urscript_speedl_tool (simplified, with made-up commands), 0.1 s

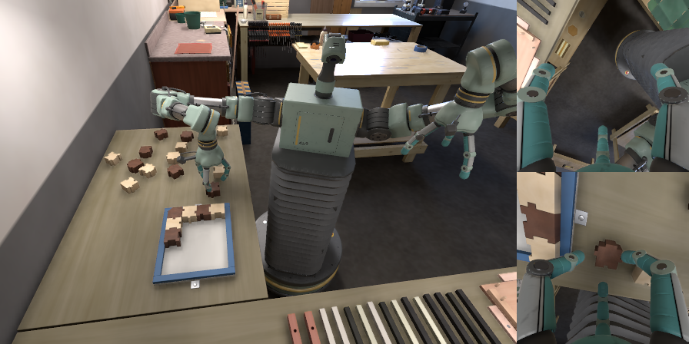R -147 632 700, 0 100 1, 13 -1 99, 62, tips 0 -39 147, 34 20 147, -33 20 146. L 490 412 576, 0 100 0, -98 0 21, 142, tips 0 82 147, 71 -41 147, -71 -41 147. Base. Camera 703, 2 64 76, 100 -3 0

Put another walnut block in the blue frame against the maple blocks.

right: speedl(in_tool([0.017, 0.018, 0.036, -0.03, 0.01, 0.34]), a=5)
right: rq_move(145)
right: set_thumb([0.000, 0.000, 0.000])
right: set_index([0.000, 0.000, 0.000])
right: set_middle([0.000, 0.000, 0.000])
left: speedl(in_tool([0.000, 0.004, -0.001, 0.00, 0.00, 0.00]), a=5)
left: rq_move(0)
left: set_thumb([0.000, 0.000, 0.000])
left: set_index([0.000, 0.000, 0.000])
left: set_middle([0.000, 0.000, 0.000])
set_base([0.000, 0.000, 0.00])
